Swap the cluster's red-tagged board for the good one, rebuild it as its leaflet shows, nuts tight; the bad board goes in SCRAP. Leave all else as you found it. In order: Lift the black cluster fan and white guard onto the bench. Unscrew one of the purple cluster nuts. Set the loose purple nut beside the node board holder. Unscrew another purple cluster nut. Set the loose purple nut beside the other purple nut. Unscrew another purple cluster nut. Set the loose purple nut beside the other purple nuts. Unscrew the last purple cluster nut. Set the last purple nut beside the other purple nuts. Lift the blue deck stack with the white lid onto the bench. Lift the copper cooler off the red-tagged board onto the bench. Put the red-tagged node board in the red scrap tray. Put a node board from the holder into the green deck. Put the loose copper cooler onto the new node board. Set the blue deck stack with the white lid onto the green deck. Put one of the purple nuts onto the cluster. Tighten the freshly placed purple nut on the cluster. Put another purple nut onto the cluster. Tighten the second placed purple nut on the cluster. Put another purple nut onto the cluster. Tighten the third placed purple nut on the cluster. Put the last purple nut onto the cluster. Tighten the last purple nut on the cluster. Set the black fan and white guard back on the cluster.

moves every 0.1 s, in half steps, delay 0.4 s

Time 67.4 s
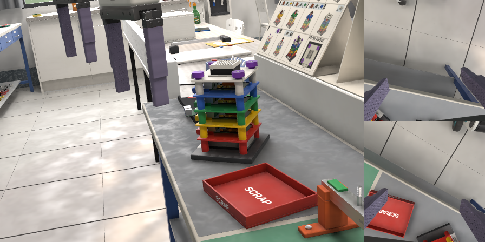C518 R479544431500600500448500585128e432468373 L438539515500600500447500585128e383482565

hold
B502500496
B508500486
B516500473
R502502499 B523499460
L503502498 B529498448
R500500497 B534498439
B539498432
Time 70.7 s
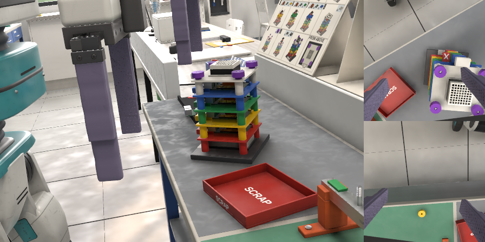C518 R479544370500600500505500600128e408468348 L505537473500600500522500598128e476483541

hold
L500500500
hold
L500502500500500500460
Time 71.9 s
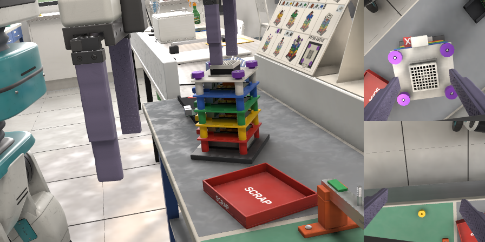C518 R479545370500600500505500600128e408468348 L520544485500600500541500591088e476485545

hold
L500500500
hold
hold
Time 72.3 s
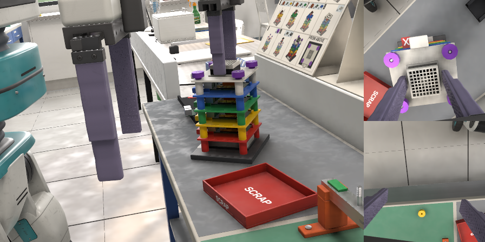C518 R479544370500600500505500600128e408469348 L519548485500600500541500591062e476488546

L500500500500500500460
L500500500500500500460
L500500500500500500460
hold
L500500500500500500460
L500500500500500500490
L500498500500500500490
L500494500500500500490
L500490500
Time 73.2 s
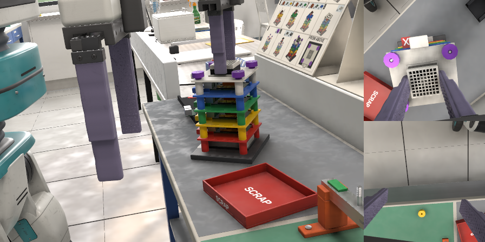C518 R479544370500600500505500600128e408469348 L519548485500600500541500591050e476488546

L500486500
L500484500
L499492498
L500494500
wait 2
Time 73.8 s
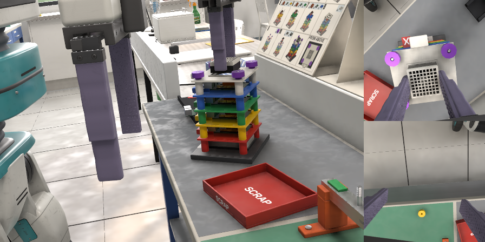C518 R479544370500600500505500600128e408469348 L520546485500600500541500591049e476487546

hold
L502480503
L507460512500496500500
L522464543500488500500
L539482578500480500500
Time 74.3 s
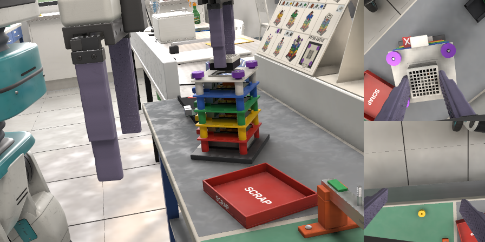C518 R479544370500600500505500600128e408469348 L519545485500600500541500591049e476487545

L550494597500476500500
L554502602500472500500e493496540
L550526597502470499500
L545552587502468499500
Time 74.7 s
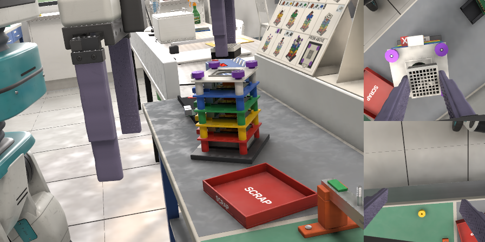C518 R479544369500600500505500600128e408469348 L522539489500600500538500593049e476484547

L535582566502470499500
L526600548502472499500
L520608537502472499500
L518608534499474498500e500548503
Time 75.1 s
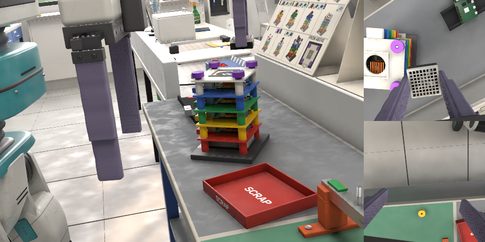C518 R479544370500600500505500600128e408468348 L533541510500600500518500598049e475485556

L516606528499478498500e498544497
L512600523502484499500
L507590512502490499500
L502576503
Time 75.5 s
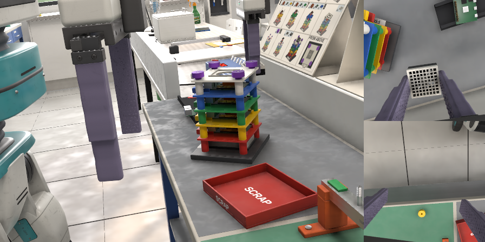C518 R479544370500600500505500600128e408468348 L539561522499600500495499600049e474495559

L502556499
L502534499
L500516500
hold
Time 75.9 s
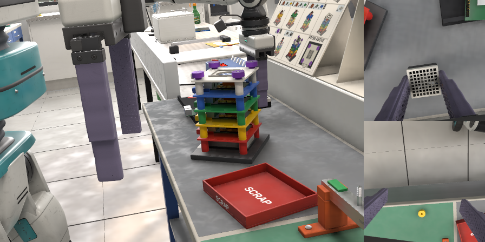C518 R480544370500600500505500600128e408468348 L542583527499600500483499598049e474505556

hold
hold
L500500500500500500514
L500500500500500500513
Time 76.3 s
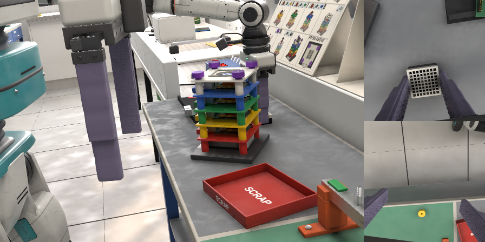C518 R480544370500600500505500600128e408468348 L542592527500600500482500598049e474509553

hold
hold
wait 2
L500496500
L499476498500506500500
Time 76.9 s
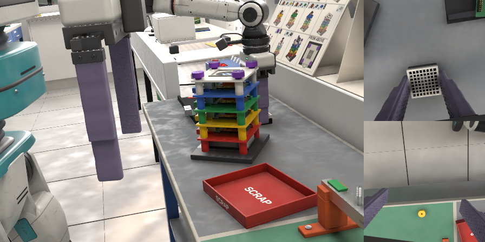C518 R479544370500600500505500600128e408468348 L542592527500600500482500598053e474509554

L498450497500516500500
L493426490500544500500
L487414482500574500500e502454526
L483412478498594501500e500450523
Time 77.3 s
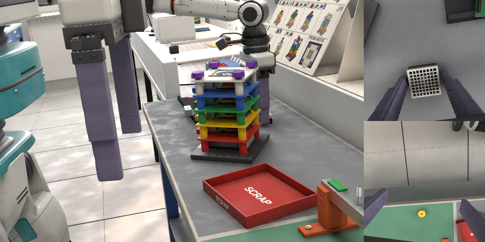C518 R480544370500600500505500600128e408468348 L542591527500600500483500599062e474509554

L482416476500602503500
L482420476501604502500
L482420476500604500500
L482420479500602500500
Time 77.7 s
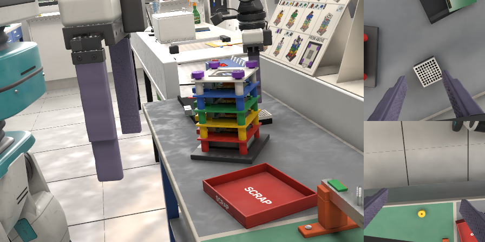C518 R479544370500600500505500600128e408468348 L540575524501600500524500597062e474502559

L482420476501604502500e498458497
L480428473501604502500e500460493
L476438468501604502500e502470489
L471452462500604500500e501478492
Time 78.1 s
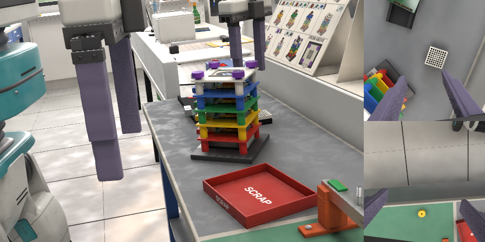C518 R479544370500600500505500600128e408469348 L536557519501600500586500552062e474494562

L468466454498604501500e502482489
L462482449501604502500
L458494444500604500500
L456502441500604500500
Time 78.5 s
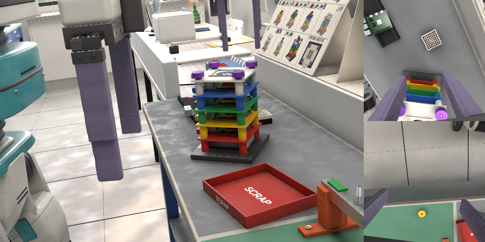C518 R479544370500600500505500600128e408468348 L531542513500600500597500476062e474486560

L455506439498602501500e506504481
L453508437500602503500e505502476
L455506439500604500500e505500474
L455506439500604500500e506506471
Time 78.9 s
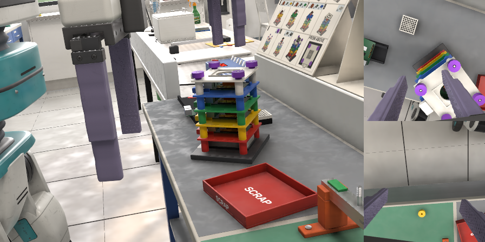C518 R479544369500600500505500600128e408468348 L523538502501600500551500414062e474484558

L456506441500600500500e504504472
L462506449498584501500
L472504463498564501500
L486502481500534500500
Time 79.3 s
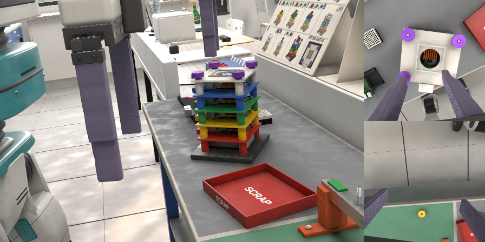C518 R479545370500600500505500600128e408468348 L512540488501600500475500403062e475484553

L495500494500510500500
hold
hold
L503508500500516500471
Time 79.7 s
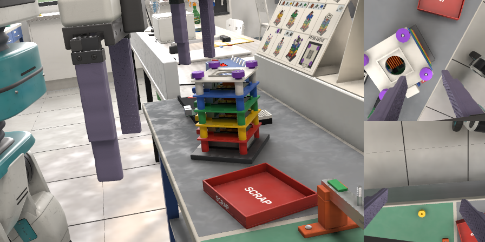C518 R479544369500600500505500600128e408468348 L505541479500600500426500432062e476485547

L501518502500530500500
L501526502500522500500
L500528500500508500500
L500524500
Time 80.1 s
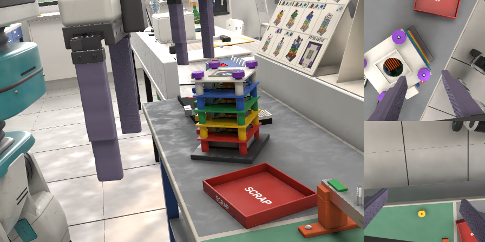C518 R479544370500600500505500600128e408468348 L505541478500600500424500434062e476485547

L500518500
L500510500
hold
hold
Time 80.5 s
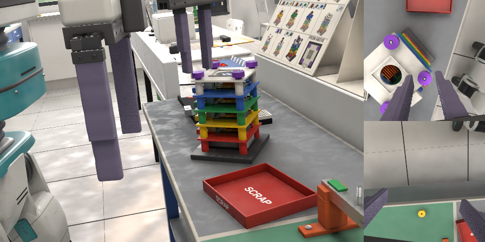C518 R479544370500600500505500600128e408468348 L505546478500600500416500445033e476488547

L500500500500500500485
hold
hold
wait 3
L500500500500492500493
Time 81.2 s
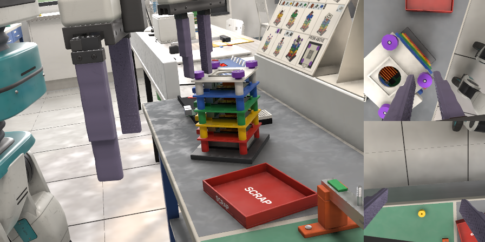C518 R479544370500600500505500600128e408468348 L505548479500600500416500445033e476490547

L500500500500452500504e500494500
L500500500500406500500
L500498500500386500500
L500498500500382500504e500496500
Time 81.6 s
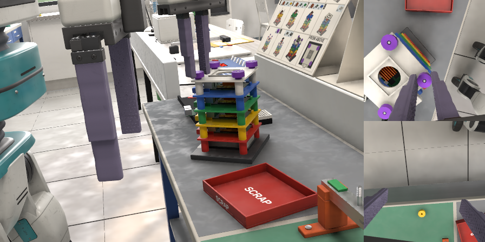C518 R479544370500600500505500600128e408468348 L505548478500600500417500445025e476490547

L500498500500380500500
L500498500500380500500
L500498500500382500500e500496497
L500498500500382500500
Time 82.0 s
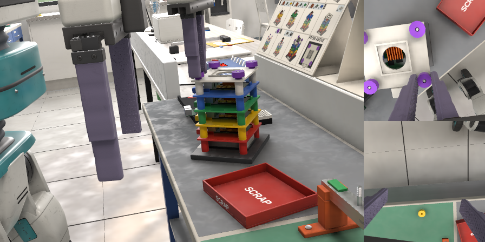C518 R480544370500600500505500600128e408468348 L505548478500600500471500404024e476489547

L500498500500380500500
L500498500500380500500e500494500
L502498499500382500500
L502498499500382500500
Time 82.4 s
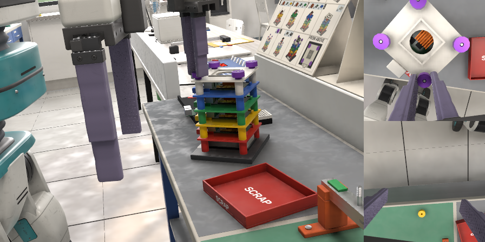C518 R479545370500600500505500600128e408468348 L505548479500600500556500417024e476489547

L502498499500380500500
L502498499500380500500e500492497
L502498499500382500500
L502498499500382500500
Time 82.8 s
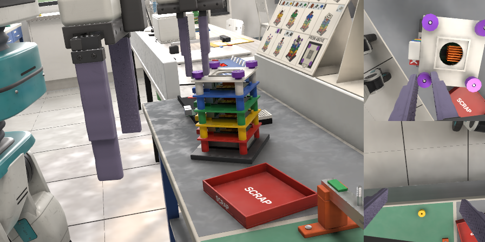C518 R479544370500600500505500600128e408468348 L505548479500600500600500493024e476488548

L502498499500380500500
L502498499500380500500e500494497
L502498499500382500500
L502498499500382500500
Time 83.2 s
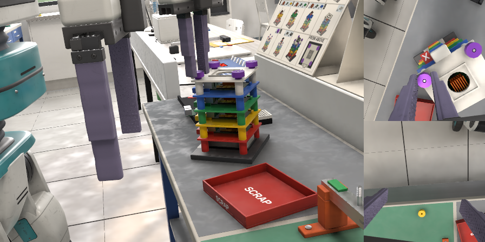C518 R479544370500600500505500600128e408468348 L505548479500600500568500573024e476488548

L503498500500380500500e500496500
L503498500502380499500
L503498500502382499500
L503498500500382500500e500496500
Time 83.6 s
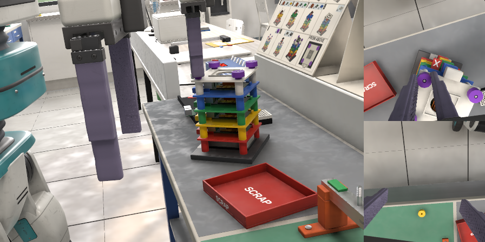C518 R479544370500600500505500600128e408468348 L505548479500600500485500599024e476487548

L501498502500380500500
L501498502500388500500
L501498502502430499500e498490501
hold
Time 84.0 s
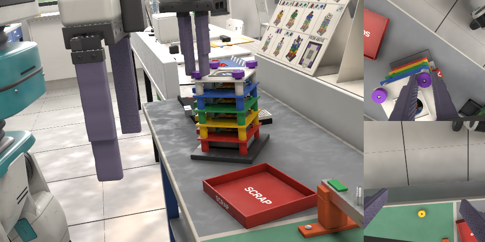C518 R479544370500600500505500600128e408468348 L505548478499600500414500550024e476487547

hold
L500498500500500500500
L500498500500500500514
L500498500500502500510
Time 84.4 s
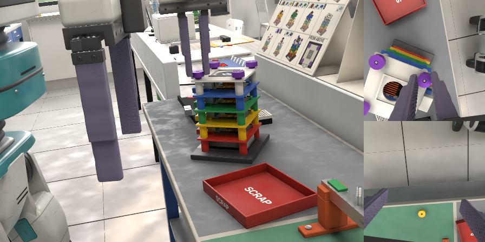C518 R479545370500600500505500600128e408468348 L505548478500600500401500488024e476486548

L501498502500512500500
L501498502500552500500
L500500500500592500500
L499502498500612500500
L499502498500616500500e500502500
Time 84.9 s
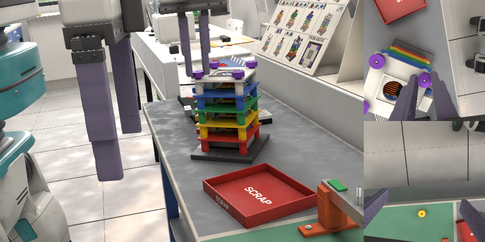C518 R480544370500600500505500600128e408468348 L505548478500600500401500489024e476486548

L500502500500616500500
L500500500500614500500
L498500501500614500500
L500500500500616500500e500498497
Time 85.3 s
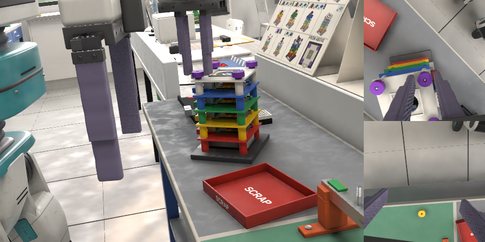C518 R480544370500600500505500600128e408468348 L505548478500600500416500554034e476487548

L500500500500616500500
L500500500500616500500
L500500500500614500500e500500500
L500500500500614500500
